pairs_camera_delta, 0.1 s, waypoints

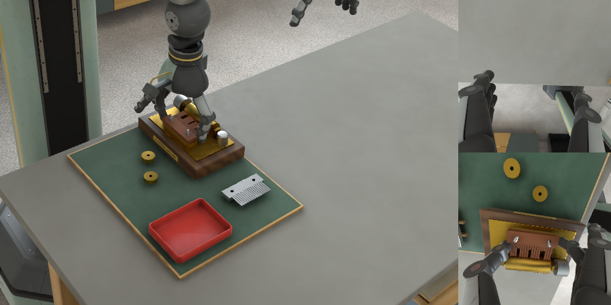R -90 -56 1230, -9 75 65, -80 -45 40, 75, tips 0 -48 145, 23 90 139, 0 45 147, -23 86 142. L 198 -303 1378, -9 75 65, -80 34 -50, 126, tips 0 76 145, 23 -74 147, 0 -74 147, -23 -74 147. Base. Camera 830, 8 -75 -65

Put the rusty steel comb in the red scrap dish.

R: position x=+2 y=-14 z=-14 rotation rx=+0.0 ry=+0.1 rz=-0.4 grip=-14 thumb thumb_x=+0 thumb_y=+8 thumb_z=+0 index index_x=+0 index_y=-5 index_z=+3 middle middle_x=+0 middle_y=-12 middle_z=-1 ring ring_x=+0 ring_y=+4 ring_z=-2 | L: position x=+0 y=+0 z=+0 rotation rx=+0.0 ry=+0.0 rz=-0.1 | base forward=+0 left=-1 turn_left=+0.0
